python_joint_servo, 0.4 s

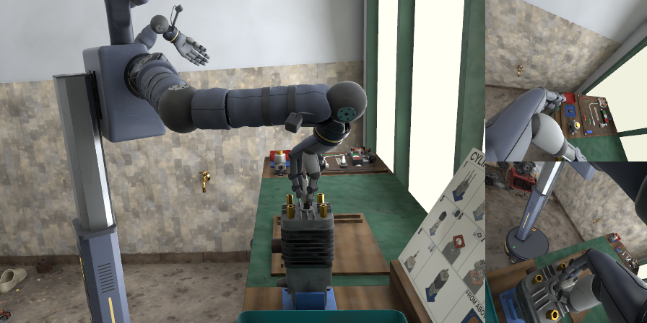R joints -56 75 62 64 110 -114 -123, 228 -656 274, 0 0 -100, -1 100 0, 13, tips 17 31 124, 23 59 126, 5 59 125, -10 43 56, -22 41 51. L joints 42 80 1 125 74 -91 123, 479 371 555, 64 -54 -54, -44 -84 32, 96, tips 15 12 123, 21 -106 124, 4 -106 125, -13 -107 122, -28 -104 102. Torso joints 862. Base. Camera -273 -1347 576, 45 86 -26, 88 -48 -7
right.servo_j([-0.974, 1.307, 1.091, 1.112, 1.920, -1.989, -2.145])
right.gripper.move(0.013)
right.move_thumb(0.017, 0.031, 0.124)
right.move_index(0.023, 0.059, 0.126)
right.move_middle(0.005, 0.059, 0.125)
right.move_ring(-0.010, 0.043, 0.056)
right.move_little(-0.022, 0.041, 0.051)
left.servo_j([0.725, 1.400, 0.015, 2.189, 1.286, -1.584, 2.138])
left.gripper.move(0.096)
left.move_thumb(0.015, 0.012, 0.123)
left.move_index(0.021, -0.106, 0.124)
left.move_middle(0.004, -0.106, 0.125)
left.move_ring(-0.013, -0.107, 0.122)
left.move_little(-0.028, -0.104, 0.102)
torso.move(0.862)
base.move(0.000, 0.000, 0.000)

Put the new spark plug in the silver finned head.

right.servo_j([-0.971, 1.303, 1.062, 1.113, 1.925, -1.967, -2.156])
right.gripper.move(0.000)
right.move_thumb(0.018, 0.059, 0.113)
right.move_index(0.021, 0.041, 0.119)
right.move_middle(0.005, 0.048, 0.119)
right.move_ring(-0.010, 0.043, 0.055)
right.move_little(-0.021, 0.041, 0.052)
left.servo_j([0.733, 1.398, 0.007, 2.189, 1.285, -1.586, 2.139])
